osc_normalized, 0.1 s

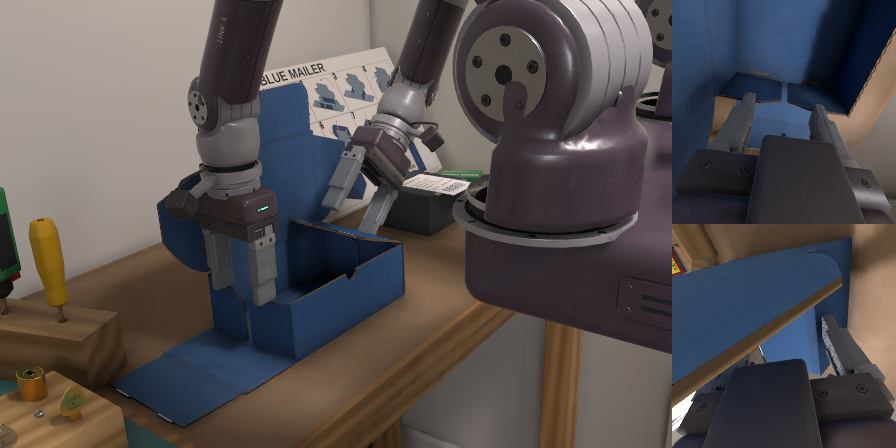R 453 -77 960, 2 70 -71, -4 -71 -70, 84. L 458 133 937, 0 0 -100, -100 4 0, 64. Base. Camera -138 663 1300, 60 -72 -35, -78 -63 -5

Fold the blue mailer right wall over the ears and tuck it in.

[0.000, 0.000, 0.000, 0.000, 0.000, 0.000, -0.78, 0.000, 0.000, 0.000, 0.000, 0.000, 0.000, -0.37, 0.000, 0.000, 0.000]
